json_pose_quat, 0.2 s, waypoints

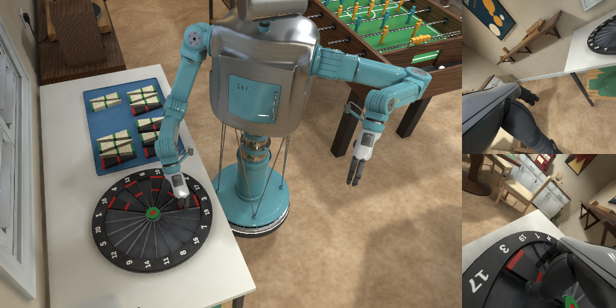R 520 -136 38, 0 0 -100, 77 64 0, 20, tips 15 23 124, 15 71 125, 7 45 63. L 353 399 271, 0 0 -100, -100 0 0, 96, tips 15 12 123, 21 -106 124, 4 -106 125. Base. Camera 1184 243 1149, -64 -20 -74, -32 95 3
{"right": {"position": [0.520, -0.136, 0.038], "rotation": [0.000, 0.423, 0.906, 0.002], "gripper": 0.020, "thumb": [0.015, 0.023, 0.124], "index": [0.015, 0.071, 0.125], "middle": [0.007, 0.045, 0.063]}, "left": {"position": [0.353, 0.399, 0.271], "rotation": [0.000, 0.707, -0.707, 0.000], "gripper": 0.096, "thumb": [0.015, 0.012, 0.123], "index": [0.021, -0.106, 0.124], "middle": [0.004, -0.106, 0.125]}, "base": [0.000, 0.000, 0.000]}

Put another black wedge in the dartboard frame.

{"right": {"position": [0.514, -0.148, 0.065], "rotation": [0.001, 0.423, 0.906, 0.002], "middle": [0.007, 0.045, 0.064]}}
